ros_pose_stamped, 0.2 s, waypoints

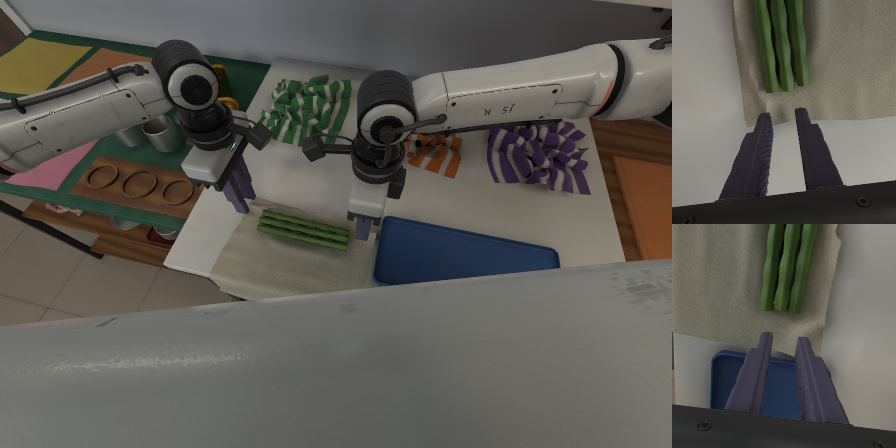R 374 -84 851, -4 1 -100, 94 -33 -4, 24. L 456 141 850, -4 1 -100, -94 33 4, 24. Base. Head -6 62. Camera 134 -6 1326, 47 -5 -88, -10 -99 0
right_pose: {position: {x: 0.3740, y: -0.0837, z: 0.8508}, orientation: {x: -0.816, y: -0.578, z: 0.013, w: 0.017}}
right_gripper: {position: 0.0238}
left_pose: {position: {x: 0.4563, y: 0.1410, z: 0.8499}, orientation: {x: 0.578, y: -0.816, z: -0.016, w: 0.014}}
left_gripper: {position: 0.0237}
base: {forward: 0.0000, left: 0.0000, turn_left: 0.000}
head: {pan: -0.104, tilt: 1.083}

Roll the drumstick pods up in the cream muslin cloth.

right_pose: {position: {x: 0.3968, y: -0.0913, z: 0.8241}, orientation: {x: -0.816, y: -0.578, z: 0.002, w: 0.000}}
left_pose: {position: {x: 0.4794, y: 0.1317, z: 0.8234}, orientation: {x: 0.579, y: -0.816, z: -0.003, w: 0.000}}
base: {forward: -0.0005, left: 0.0000, turn_left: 0.000}
head: {pan: -0.103, tilt: 1.081}
